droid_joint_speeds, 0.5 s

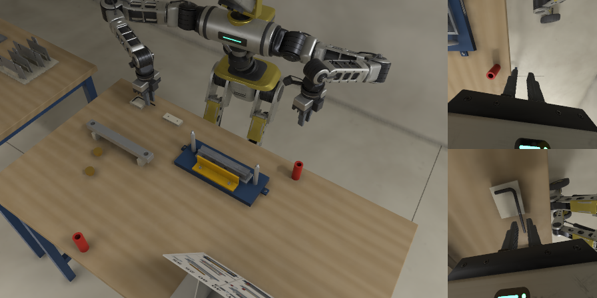R joints 104 68 -111 129 -91 81 158, 335 -256 32, 0 -1 -100, -99 13 0, 18. L joints 145 87 -121 124 106 -108 109, 300 360 171, 0 0 -100, -94 35 0, 20. Torso joints 361. Base. Camera 1251 502 1119, -58 -27 -77, -43 90 1

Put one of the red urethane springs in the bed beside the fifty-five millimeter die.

[0.24, 0.07, 0.23, -0.01, 0.34, 0.32, -0.08, 0.83, 0.00, 0.00, 0.00, 0.00, 0.00, 0.00, 0.00, 0.81, 0.000, 0.000, 0.000, 0.000]
